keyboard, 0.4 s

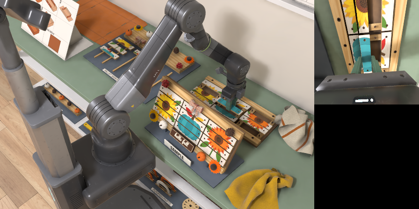R 296 1173 1083, 1 100 -1, 70 0 72, 27. Base. Camera 1229, -1 73 68, 100 2 0

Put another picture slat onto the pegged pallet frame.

> f2 x27
